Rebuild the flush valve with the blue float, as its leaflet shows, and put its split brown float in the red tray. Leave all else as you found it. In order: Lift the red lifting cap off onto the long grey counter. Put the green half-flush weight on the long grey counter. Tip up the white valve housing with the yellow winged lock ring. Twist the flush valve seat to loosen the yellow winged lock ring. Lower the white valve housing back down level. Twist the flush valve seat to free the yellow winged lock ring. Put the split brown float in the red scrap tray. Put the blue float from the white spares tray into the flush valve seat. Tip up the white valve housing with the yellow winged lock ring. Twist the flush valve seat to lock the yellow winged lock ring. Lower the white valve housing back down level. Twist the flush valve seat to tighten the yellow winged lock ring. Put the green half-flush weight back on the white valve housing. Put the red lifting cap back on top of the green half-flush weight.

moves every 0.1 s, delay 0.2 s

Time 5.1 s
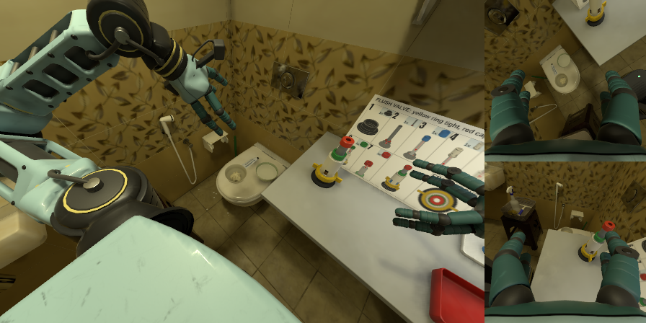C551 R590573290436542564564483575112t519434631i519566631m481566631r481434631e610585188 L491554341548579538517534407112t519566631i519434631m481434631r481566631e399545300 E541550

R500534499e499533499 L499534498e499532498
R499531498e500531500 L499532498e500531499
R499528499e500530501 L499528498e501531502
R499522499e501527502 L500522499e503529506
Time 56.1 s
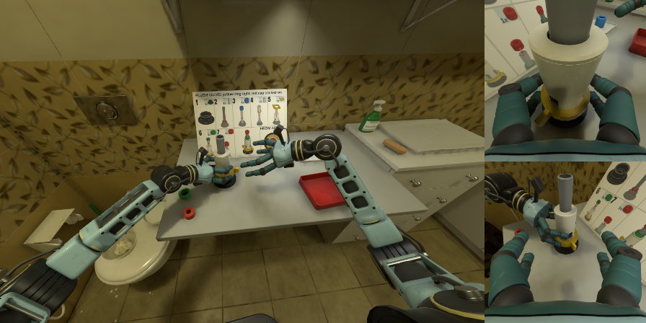C543 R513587352416543532535500594105t519439631i519560631m481561631r481440631e592603279 L485607363563542565572498431043t519531631i519471631m481457631r481544631e407593264 E489541

R500499499
hold
hold
Rt499505500i500495500m500495500r500505500 L500488499501500500500
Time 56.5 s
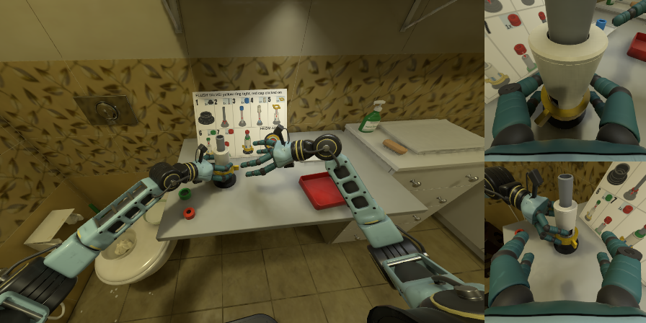C543 R513587352416543532535500594105t519439631i519560631m481561631r481440631e592603279 L485605363563542565573498431043t519531631i519471631m481457631r481544631e407593265 E489541

Rt499511500i500489500m500489500r500511500 L500476499
Rt500511500i500489500r500511500 L500464499
Rt500510499i500489499m500490499r500511499 L500457499500501500500
Rt500509500i500490500m500490500r500510500 L500451499
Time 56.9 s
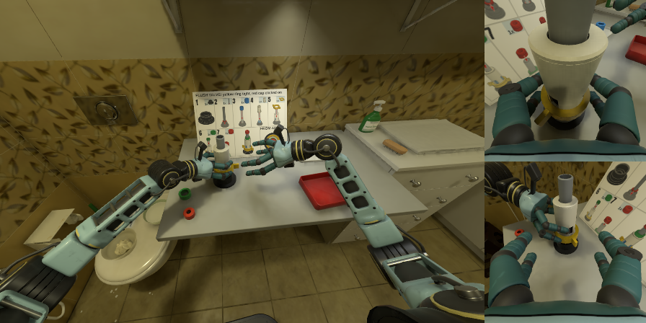C543 R513587352416543532535500594088t518449632i519552631m481552632r481448631e592603279 L485600363563542565573498431043t519531631i519471631m481457631r481544631e407592266 E489541

Rt500503500i500494500m500495500r500506500 L500447498
Rt500513499i500480499m500480499r500520499 L500444498
Rt500503500i500496500m500496500r500504500 L500441498
Rt500513499i500481498m500482498r500519498 L500440498
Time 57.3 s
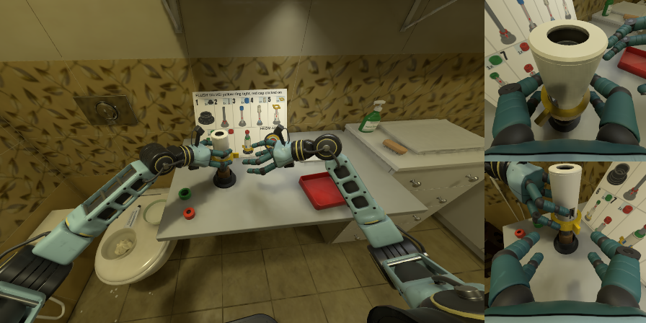C543 R513587352416543532535500594068t519457631i519542631m481543632r481459631e592603279 L485585363563542565572498431043t519531631i519471631m481457631r481544631e406586269 E489541

Rt500496500i500506500m500506500r500493500 L499439497
Ri500507500r500493500 L496440493
R498500499 L490444487
R491505502 L478456475
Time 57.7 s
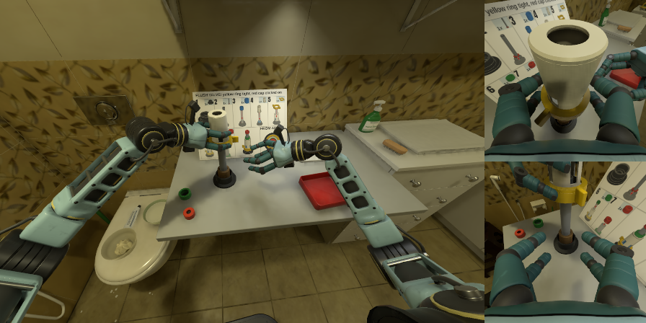C543 R513587352416543532535500594059t519461631i519536631m481537631r481464631e592603279 L485567363563542565572498431043t519531631i519471631m481457631r481544631e406578274 E489541

R482510505 L465469463501500500500
R472517510 L456480454
R465521512500501499500 L452486449
R467520512 L453488449
